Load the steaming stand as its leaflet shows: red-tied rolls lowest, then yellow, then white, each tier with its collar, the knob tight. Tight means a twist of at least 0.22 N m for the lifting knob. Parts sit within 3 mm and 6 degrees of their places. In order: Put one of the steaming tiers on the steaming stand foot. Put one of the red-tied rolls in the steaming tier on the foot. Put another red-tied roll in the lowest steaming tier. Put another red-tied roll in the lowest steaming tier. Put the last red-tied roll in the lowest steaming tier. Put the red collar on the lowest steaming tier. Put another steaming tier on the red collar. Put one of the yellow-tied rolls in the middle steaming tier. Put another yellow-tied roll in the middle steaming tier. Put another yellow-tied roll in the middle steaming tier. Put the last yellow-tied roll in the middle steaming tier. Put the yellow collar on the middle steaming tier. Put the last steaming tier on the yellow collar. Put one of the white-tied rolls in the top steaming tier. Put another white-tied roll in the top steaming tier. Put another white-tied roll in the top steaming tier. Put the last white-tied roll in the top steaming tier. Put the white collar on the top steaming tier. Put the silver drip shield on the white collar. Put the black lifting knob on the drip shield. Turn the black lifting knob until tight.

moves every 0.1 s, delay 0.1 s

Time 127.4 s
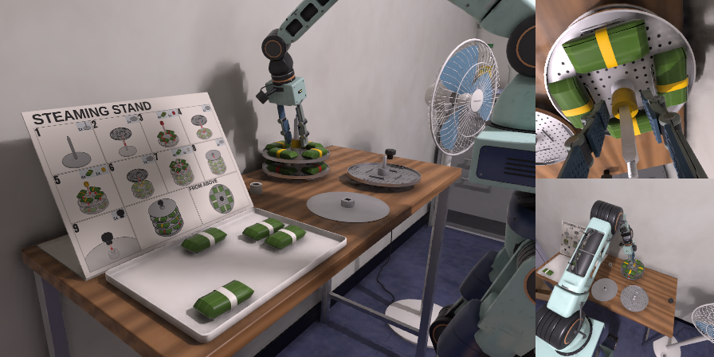C518 R521564550521594526423499564046e567448492

R500485501e507493500
R504473504e512487500
R510464510
R521463516500500500500
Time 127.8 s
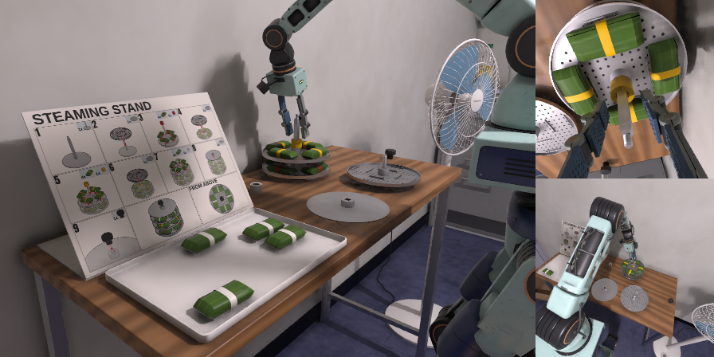C518 R522556552521594527423499564046e570445492

R531467519500500500506
R541477513
R546488503
R547500489
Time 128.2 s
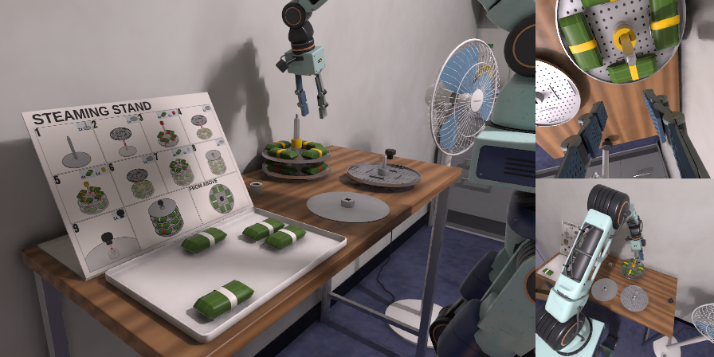C518 R539543557520594527423499563052e584433490

R546507480
R543514473
R541518471
R540522471
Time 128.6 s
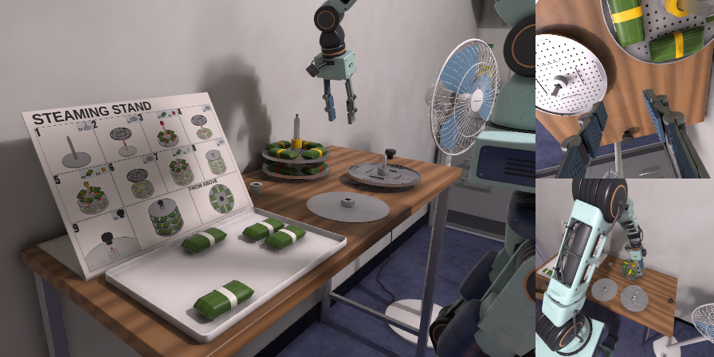C518 R558549547520594527423498563052e592424483

R538524472
R538528474
R537530477
R533532483
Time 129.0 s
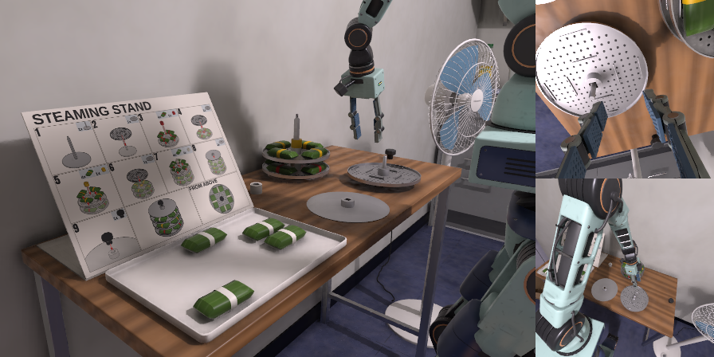C518 R573559537520594527423499563052e594422481

R528532487
R517526492
R507518496
R502509499
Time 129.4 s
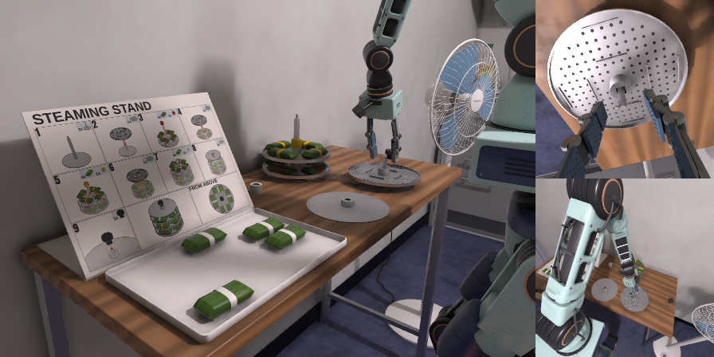C518 R583572532521594527423499563052e588426483

hold
hold
hold
hold
R500506500
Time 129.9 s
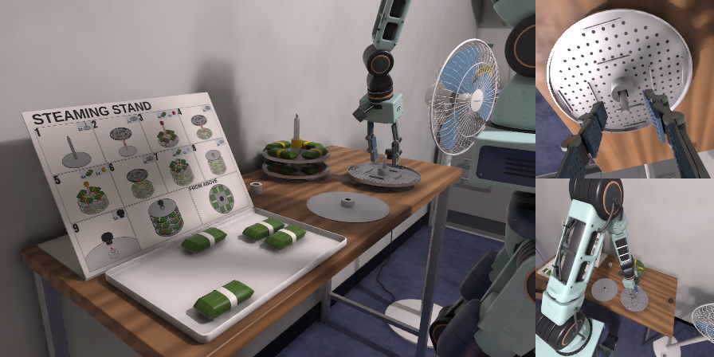C518 R583573532521594527423499563052e587426483

R500511500
R499515501
R499515501
R500511500
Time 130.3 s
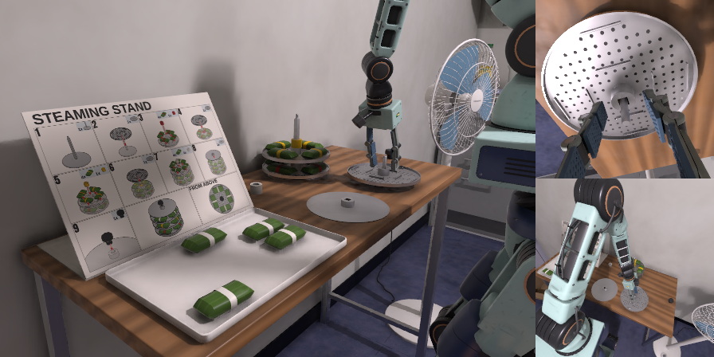C518 R583578532521594526423499564052e584429485

R500506500
hold
hold
hold
R500500500500500500469
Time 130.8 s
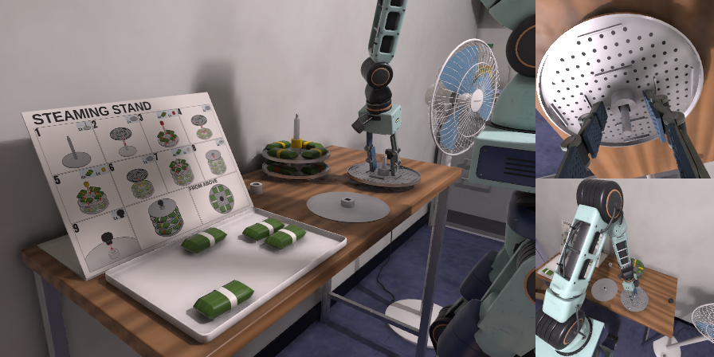C518 R583580532521594526423499564052e581432486

hold
hold
hold
hold
